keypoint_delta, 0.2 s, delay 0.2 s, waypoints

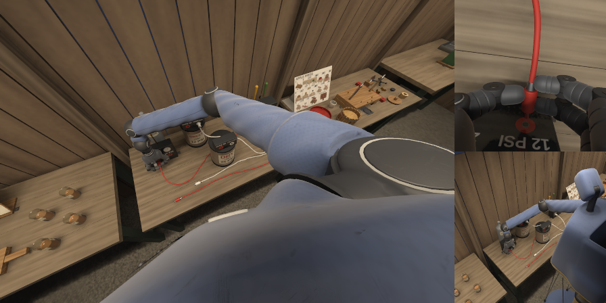R -449 919 453, -1 100 1, -87 0 -50, 9, tips 0 -17 157, 15 13 158, -15 15 159. Base. Head -26 58. Camera 971, 0 85 52, 100 0 0

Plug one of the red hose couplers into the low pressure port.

R494500512492500496508500504t500521487i500484491m500482489 B500500500 E500500
